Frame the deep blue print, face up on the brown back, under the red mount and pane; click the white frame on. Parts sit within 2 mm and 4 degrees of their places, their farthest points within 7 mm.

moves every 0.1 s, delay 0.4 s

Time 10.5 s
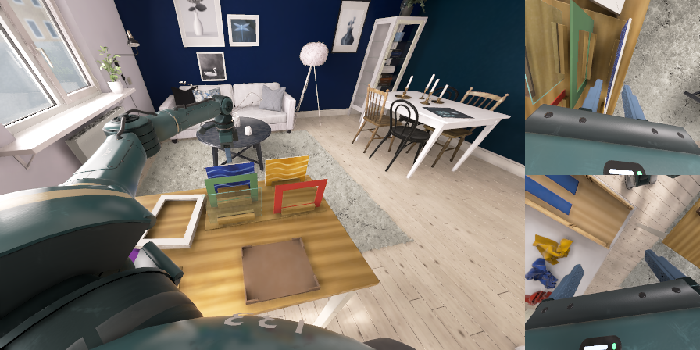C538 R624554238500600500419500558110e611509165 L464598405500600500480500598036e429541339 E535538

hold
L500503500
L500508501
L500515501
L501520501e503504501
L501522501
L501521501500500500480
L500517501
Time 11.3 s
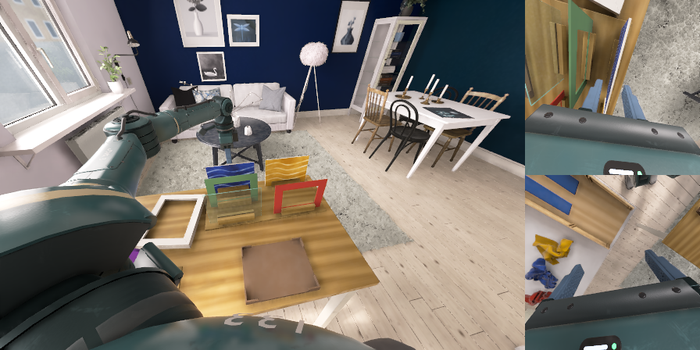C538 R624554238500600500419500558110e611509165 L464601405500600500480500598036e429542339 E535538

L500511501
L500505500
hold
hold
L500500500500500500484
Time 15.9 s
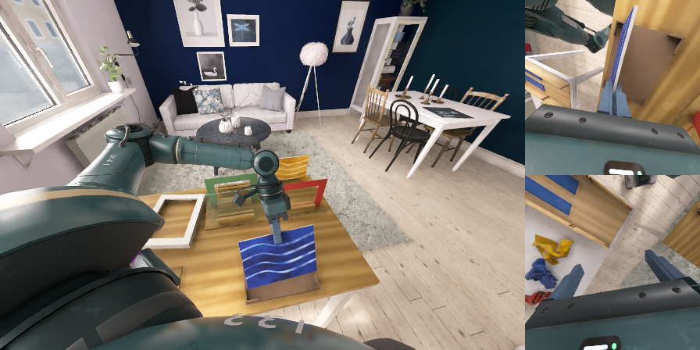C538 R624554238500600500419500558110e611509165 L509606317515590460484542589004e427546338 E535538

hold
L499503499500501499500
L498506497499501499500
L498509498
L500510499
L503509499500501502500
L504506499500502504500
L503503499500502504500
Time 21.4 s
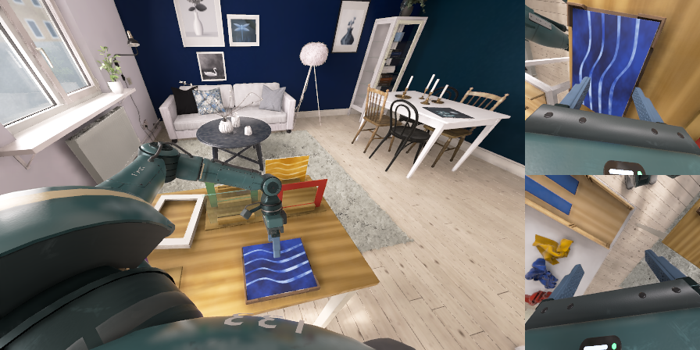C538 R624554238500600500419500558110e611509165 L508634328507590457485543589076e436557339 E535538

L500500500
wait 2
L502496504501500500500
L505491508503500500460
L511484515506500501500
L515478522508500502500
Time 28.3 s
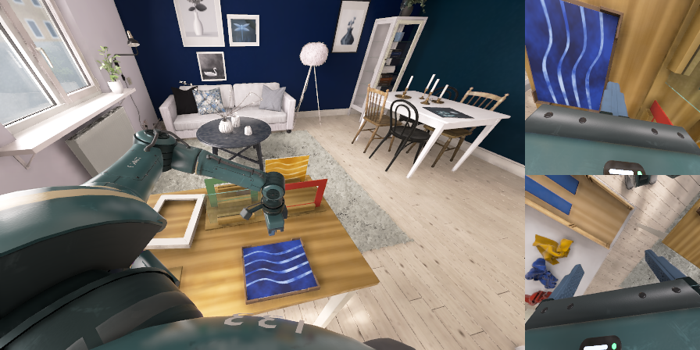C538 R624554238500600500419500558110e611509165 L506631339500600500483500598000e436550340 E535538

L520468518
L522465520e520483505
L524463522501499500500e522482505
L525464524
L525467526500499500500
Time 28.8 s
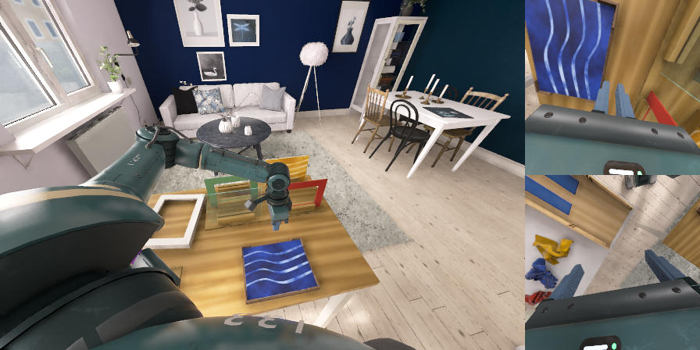C538 R624554238500600500419500558110e611509165 L511623344500600499483501598022e441547342 E535538

L525469529
L524476532
L524482535
L520490534501499500500
L517494531e528496497
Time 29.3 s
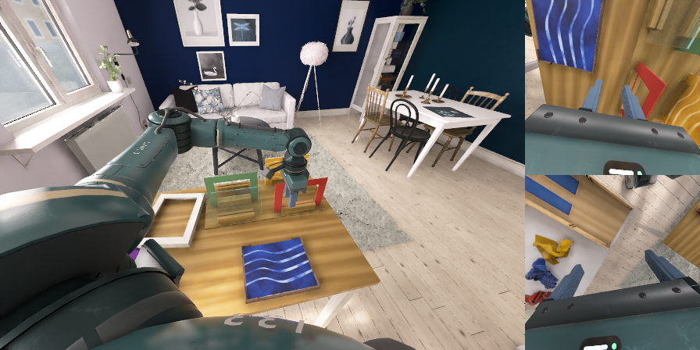C538 R624553238500600500419500558110e610508165 L524603356500600499481501598036e453538344 E535538

L512498524
L507500516
L503502508
hold
hold
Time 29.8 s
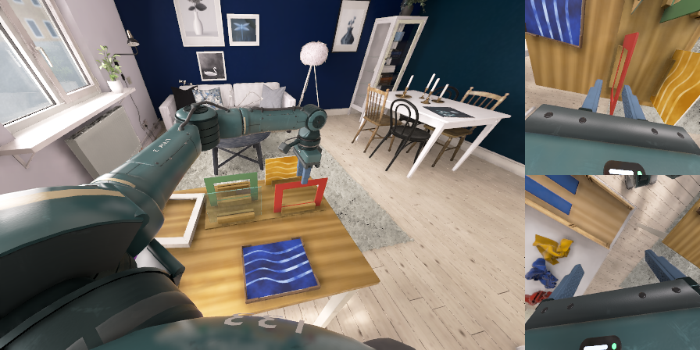C538 R624554238500600500419500558110e611509165 L535597373500600500480500598036e468537342 E535538

hold
hold
hold
hold
L500504500
L500508500
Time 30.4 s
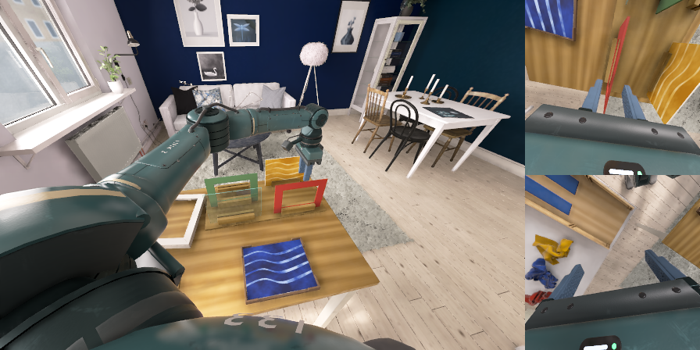C538 R624554238500600500419500558110e611509165 L537597376500600500480500598036e470538342 E535538

L499515500
L499520500
L499524500
L500522500500500500480
L500517500
L501511500
L500506500
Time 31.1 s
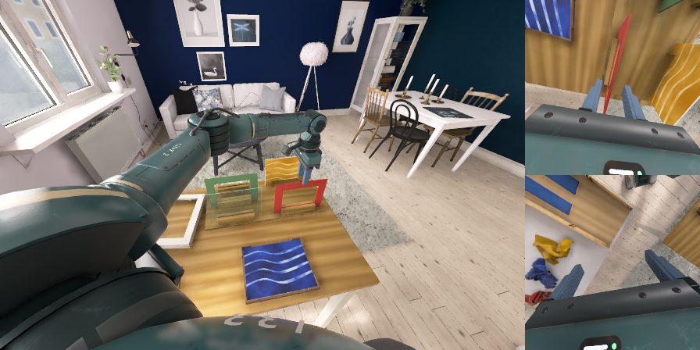C538 R624554238500600500419500558110e611509165 L536604376500600500480500598036e470542342 E535538

hold
hold
L500499500500500500484
hold
hold
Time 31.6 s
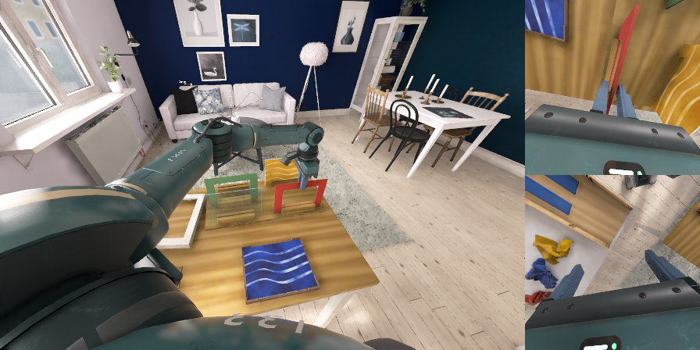C538 R624554238500600500419500558110e611509165 L536611376500600500480500598016e471545342 E535538

hold
hold
hold
L501494500
L500487500
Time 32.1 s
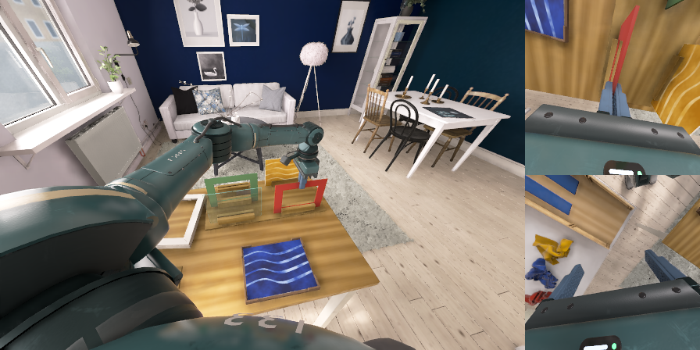C538 R624554238500600500419500558110e611509165 L536611376500600500480500598003e471545342 E535538

L500475499
L499467497e496482502
L496464491498500500500e492481502
L492471482496500499500e485485503
L487484469494500498500
L483496459492500498500
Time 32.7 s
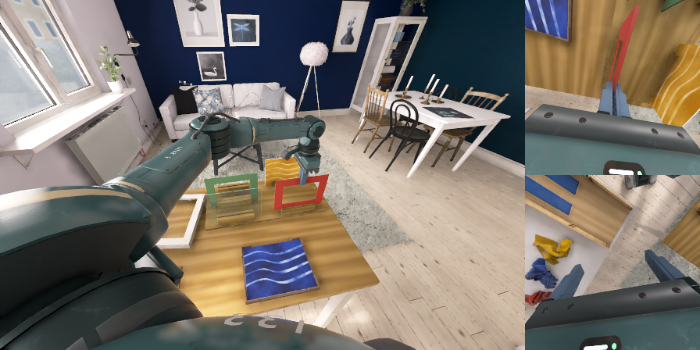C538 R624554238500600500419500558110e611509165 L536602376500600500480500598003e469540342 E535538

L480506452490500498500
L479510449490500497500
L479511448490500496500e466507499
L478511447489501497500e468505497
L478511446489501497500
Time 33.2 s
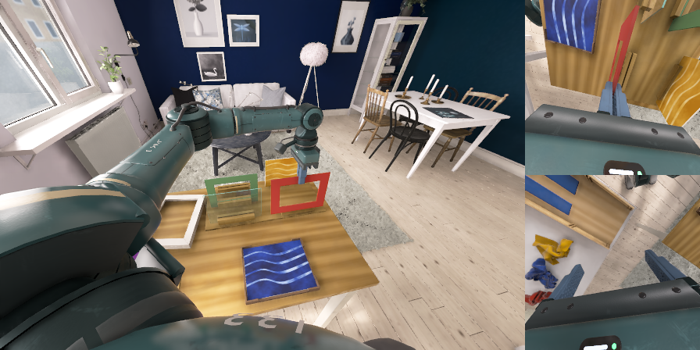C538 R624555238500600500419500558110e611509165 L529595359503599489481511597003e456539344 E535538

L479511448489500497500
L479512449490500497500
L480512452490500497500
L484513461492500497500
L488513471493500498500
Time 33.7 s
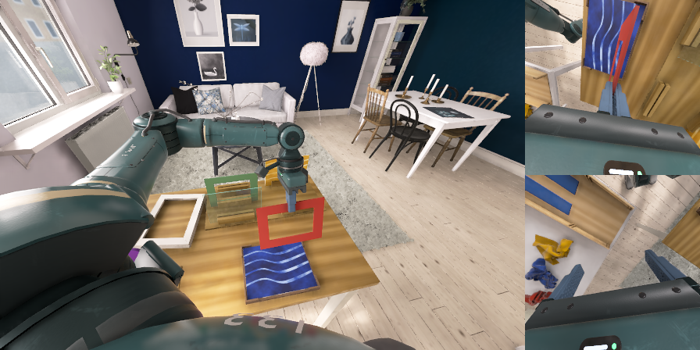C538 R624554238500600500419500558110e611509165 L518600332509596472482529594003e438542342 E535538

L493510483
L497507492498500500500
L500504498499500500500
hold
hold
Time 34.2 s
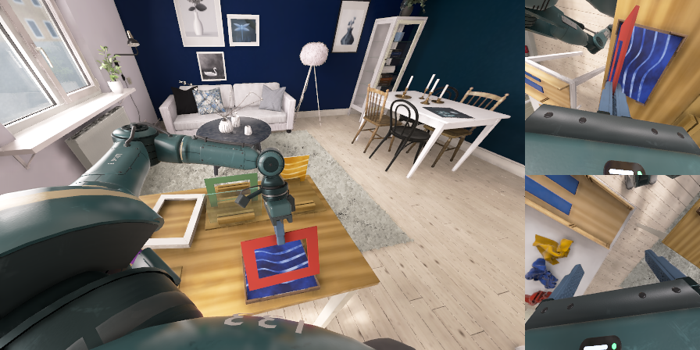C538 R624554238500600500419500558110e611509165 L510606313512591460484542590003e429547339 E535538

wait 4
L500502500
L500505500
L500508500
L500509500e500501500
L498506499e500497500
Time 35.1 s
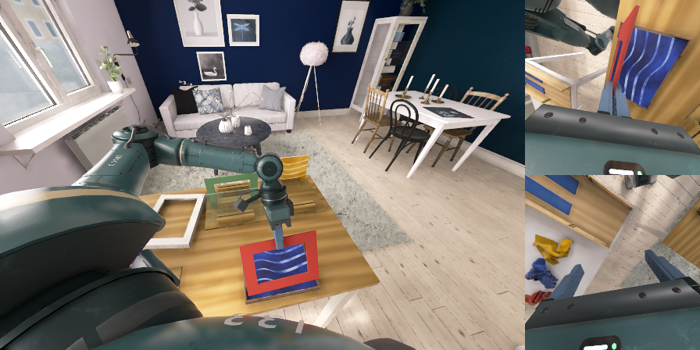C538 R624554238500600500419500558110e611509165 L510608313512591459484542589003e429547339 E535538

L497502497e497499499
L496499497e495501498
L497500497e497500499
L499501498500500501500
L501502498499501502500
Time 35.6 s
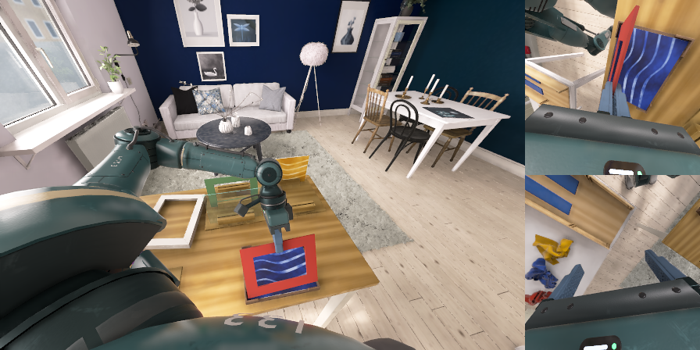C538 R624554238500600500419500558110e611509165 L510611312513591459484542589003e429548339 E535538

L503502499499502503500
L503502499499501503500
L503502499500501503500
L503501499
hold
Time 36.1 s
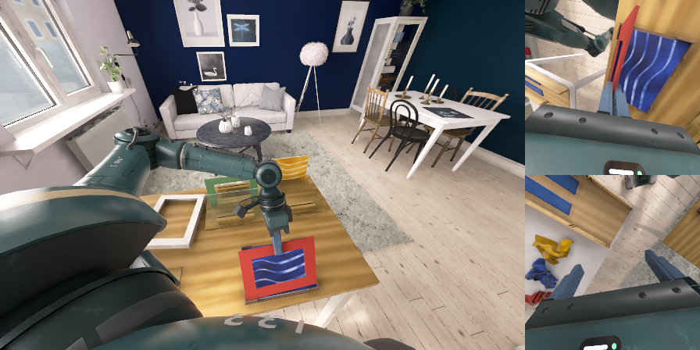C538 R624554238500600500419500558110e611509165 L510612311510590459484542589003e430549339 E535538

hold
L500500500
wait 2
L500500500500500500540
L500500500500500500540
L500500500500500500540
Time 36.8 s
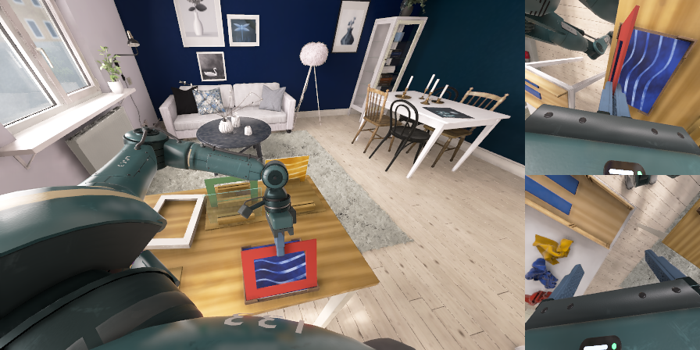C538 R624554238500600500419500558110e611509165 L511613311507591459484542589003e433549340 E535538

L500500500500500500540
L500500500500500500540
L500500500500500500540
L500500500500500500535
hold
hold
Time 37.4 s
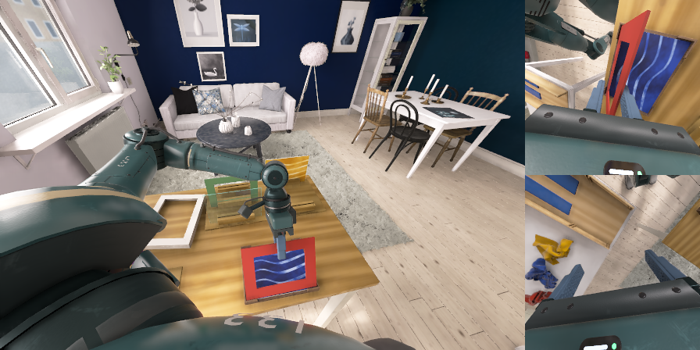C538 R624554238500600500419500558110e611509165 L511613311507591459484542589037e433549340 E535538

hold
hold
hold
L500502502
L499506506
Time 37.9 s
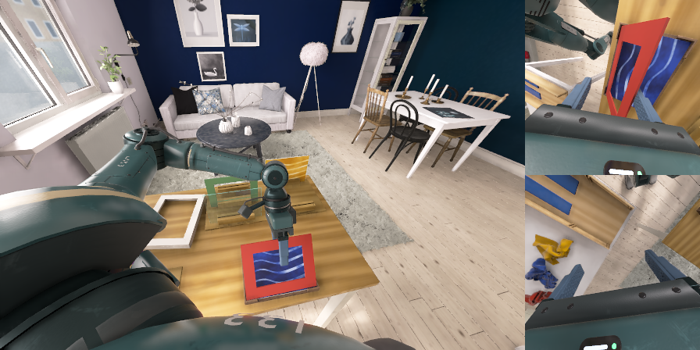C538 R624554238500600500419500558110e611509165 L511613311507591459484542589076e433549340 E535538

L498511510
L498516513
L498519515
L498521514
L498522513
L498523510
